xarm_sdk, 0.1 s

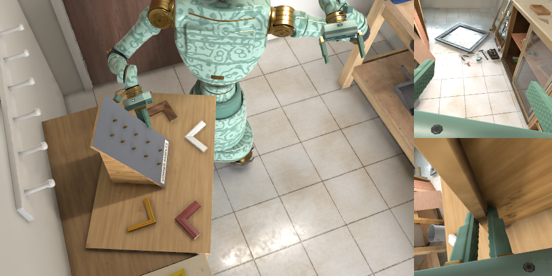R 490 -257 133, 70 41 -58, 0 -82 -57, 12. L 340 431 439, 91 24 -33, 20 -97 -15, 110. Base. Camera 1323 28 1502, -50 -3 -86, -9 100 2
right.set_servo_cartesian([489.8, -257.2, 133.1, -135.6, -35.1, -29.2])
right.set_gripper_position(95)
left.set_servo_cartesian([340.0, 430.8, 438.6, -155.3, -68.8, -11.6])
left.set_gripper_position(850)
base.move(0.0, 0.0, 0.0)

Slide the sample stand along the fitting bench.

right.set_servo_cartesian([480.6, -236.3, 131.8, -135.9, -34.0, -30.5])
right.set_gripper_position(296)
left.set_servo_cartesian([340.9, 431.7, 438.1, -155.5, -68.9, -11.5])
base.move(0.2, 0.0, 0.0)
